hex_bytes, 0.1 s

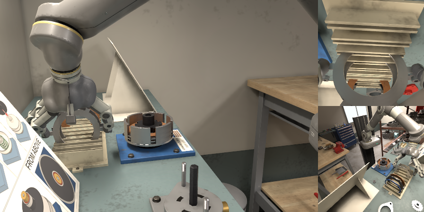R -211 255 665, -11 86 49, -98 0 -22, 128, tips 0 -77 176, 30 125 156, 0 75 178, -30 119 162. Base. Camera 332, 0 29 96, 100 2 0

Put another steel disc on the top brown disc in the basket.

8008008008008008003F88007E680D8007EF8108007F880D8007F1812800800800
